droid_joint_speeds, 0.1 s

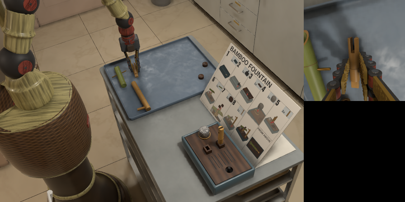R joints -41 29 33 96 -6 23 130, 429 329 31, 1 -5 -100, 99 11 0, 19. Torso joints 365. Base. Camera 514 -993 1135, -1 70 -72, 99 -10 -12

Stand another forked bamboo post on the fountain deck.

[0.00, -0.21, -0.06, 0.11, 0.04, 0.16, -0.04, 0.93, 0.000, 0.000, 0.000, 0.00]
